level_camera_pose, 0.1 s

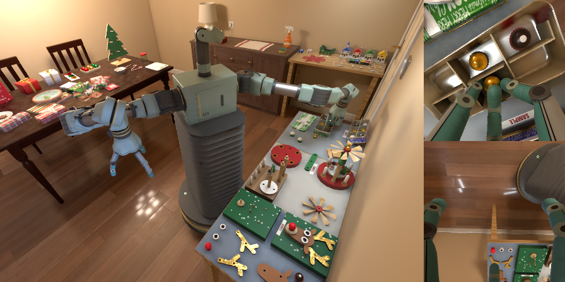R -319 565 549, 0 100 0, 91 0 42, 142, tips 0 -82 147, 71 41 147, -71 41 147. L 697 815 1072, -7 99 9, 58 -3 82, 20, tips 0 18 148, 16 -18 157, 10 6 126. Base. Camera 849, -4 64 76, 100 6 0
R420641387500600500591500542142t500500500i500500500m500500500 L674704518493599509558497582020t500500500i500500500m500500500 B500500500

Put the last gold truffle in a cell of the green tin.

L674704518493599509558497582005t500498499i498503499
